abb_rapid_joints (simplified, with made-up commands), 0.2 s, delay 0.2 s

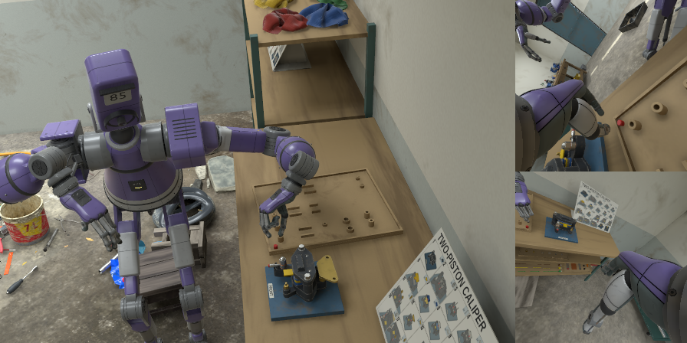R joints 130 42 -65 111 -88 81 -156, 481 -54 1089, 0 1 -100, 67 74 1, 96, tips 15 -12 123, 21 106 124, 4 106 125, -13 107 122. L joints -11 61 57 112 113 -85 -91, 345 408 892, 36 -2 -93, -8 100 -5, 10, tips 15 -29 124, 15 -65 125, 6 -44 74, -10 -40 66. Torso joints 343. Base. Camera 1687 238 2014, -83 8 -55, 15 99 -7
T_ROB_R: MoveAbsJ [130.0,42.2,-65.2,111.2,-88.2,81.3,-155.7], v10, fine, tool0;
T_ROB_R: g_MoveTo 96.0;
T_ROB_R: Set_thumb [15.0,-12.0,123.1];
T_ROB_R: Set_index [21.1,105.6,124.2];
T_ROB_R: Set_middle [4.0,106.3,125.3];
T_ROB_R: Set_ring [-12.5,106.7,121.6];
T_ROB_L: MoveAbsJ [-10.7,60.8,56.6,112.5,112.8,-84.6,-90.5], v10, fine, tool0;
T_ROB_L: g_MoveTo 9.9;
T_ROB_L: Set_thumb [15.2,-29.4,124.0];
T_ROB_L: Set_index [15.5,-64.6,125.2];
T_ROB_L: Set_middle [6.2,-44.0,73.5];
T_ROB_L: Set_ring [-10.2,-40.5,65.7];
Set_torso [343.4];
Set_base [0.0,0.0,0.0];

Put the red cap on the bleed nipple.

T_ROB_L: MoveAbsJ [-10.9,60.6,54.1,111.4,112.1,-84.3,-93.4], v50, fine, tool0;
T_ROB_L: g_MoveTo 9.8;
T_ROB_L: Set_thumb [15.0,-29.2,124.0];
T_ROB_L: Set_index [15.4,-64.4,125.1];
T_ROB_L: Set_middle [6.3,-44.1,73.4];
T_ROB_L: Set_ring [-10.2,-40.2,65.2];
